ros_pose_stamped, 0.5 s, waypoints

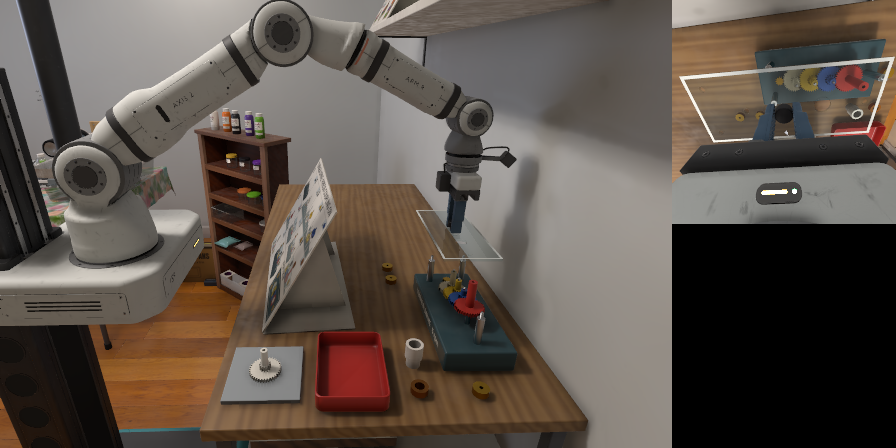R 739 55 998, 0 0 -100, -2 -100 0, 23. Base. Camera 459 -706 1324, 4 92 -39, 100 -4 1
pose: {position: {x: 0.7389, y: 0.0552, z: 0.9981}, orientation: {x: -1.000, y: 0.010, z: 0.002, w: 0.001}}
gripper: {position: 0.0227}
base: {forward: 0.0000, left: 0.0000, turn_left: 0.000}

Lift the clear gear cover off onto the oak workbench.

pose: {position: {x: 0.7320, y: 0.1988, z: 0.9793}, orientation: {x: -1.000, y: 0.010, z: 0.003, w: 0.003}}
gripper: {position: 0.0003}
